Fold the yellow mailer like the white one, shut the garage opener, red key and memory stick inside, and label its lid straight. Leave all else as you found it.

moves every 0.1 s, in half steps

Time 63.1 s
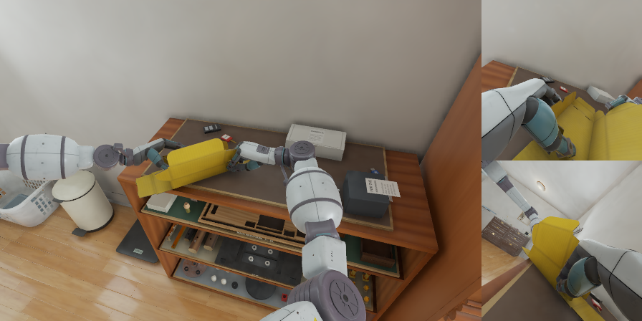C542 R480668426434572522431431521000t519549654i526564655m509555581e532650301 L433671435585547476470506405086t521497655i529380656m506401654e284610376

R474504512t502500499i500503500m500500503 Lt500505499i500498499
R496500501m500499508 Lt500504499i500499499
R527500479t501502499m500499509 Li500499499
R554496458t501504499i499503501
R578488448m500500503e539488452
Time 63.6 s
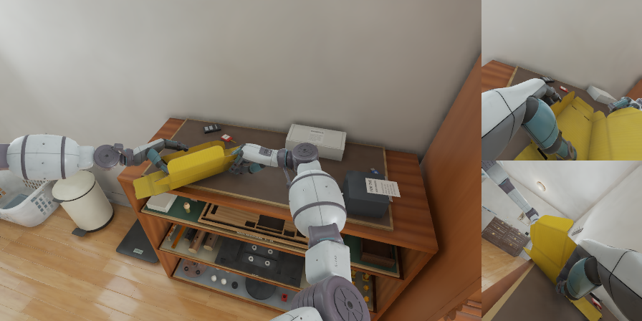C542 R485668421434572522431431521000t519547653i526564655m509554590e534651298 L433671435585547476470506405092t521502654i529378655m506399654e284610376

R587480450e540480454 Lm500484500
R580476460t501505498i500499499m500500499e532480467
R561480473m500500497e519484481
R532488488t501506498i501495498m500500496 Lm500512500
Rt501503499i500498499m500500496 Lt501496500i500503501m500500501
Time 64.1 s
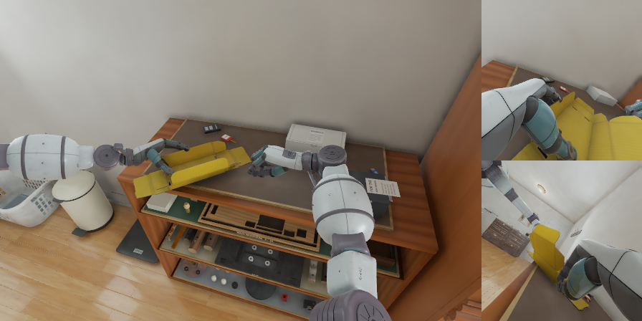C542 R500663413434572523431430521000t520550652i526566655m509554588e541647290 L433671435585547476470506405099t521502654i529378655m506387655e284610376

Lt501492501i500506501m500499500
R501500502i500498500 Lm500510499
Ri501498500 Lt500498500i500501500m500514499
Lt499502500m500495500
Ri501497499 Lm500486500
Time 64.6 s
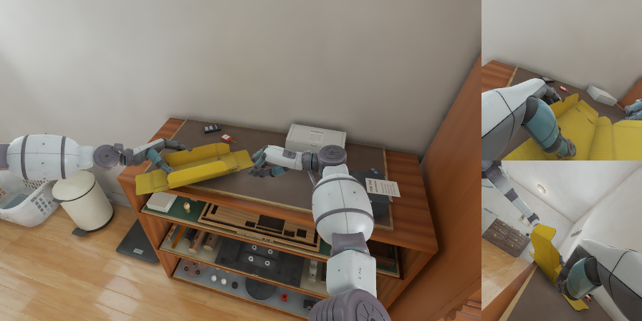C542 R500663413434572522431430521000t520549652i526564655m509554585e541647290 L433671435585547476470506405089t522497654i529382655m506393655e284610376

Lm500486500
Rt501503500i500501500m500500501 Lt500502500
Rt501503499 Lt500499500i500501500m500499500
Rt501503499m500500502 Lt500495500i500503500m500501500
Rt501502499i500502500m500500502 Lt500503499i500499499m500499500
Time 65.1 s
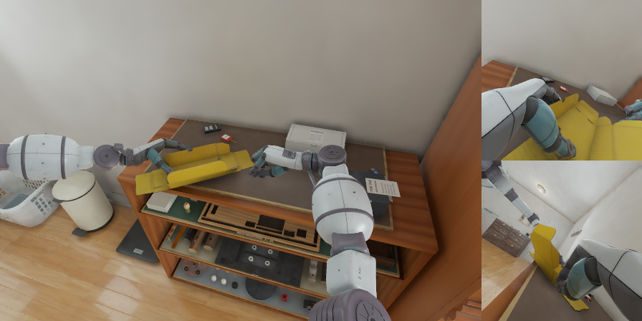C542 R500663413434572522431430521000t520548653i527563655m509554587e541647290 L433671435585547476470506405091t521496654i529383655m506384655e284610376

Rt501503499m500500502 Lt500504499i500498500m500501500
Lt500499500i500502500
Ri500502500
Rm500500499 Lt500497500i500503500m500503500
Lt500501500m500499500
